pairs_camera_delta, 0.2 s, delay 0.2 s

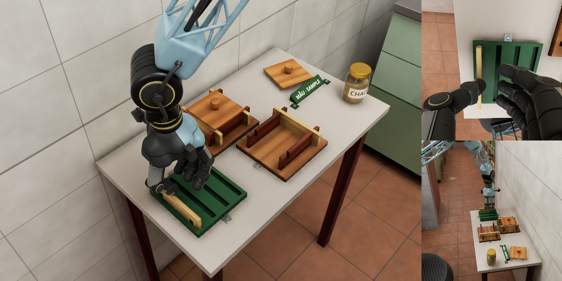R -64 82 867, 8 66 75, 72 -56 41, 18, tips 0 -22 176, 30 19 178, 0 19 178, -30 19 178. Camera 766, -3 -69 -73

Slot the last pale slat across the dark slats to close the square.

position x=-20 y=+15 z=-6 rotation rx=-0.1 ry=-0.3 rz=+0.3 grip=+1 thumb thumb_x=+0 thumb_y=+0 thumb_z=+0 index index_x=+0 index_y=+0 index_z=+0 middle middle_x=+0 middle_y=+0 middle_z=+0 ring ring_x=+0 ring_y=+0 ring_z=+0
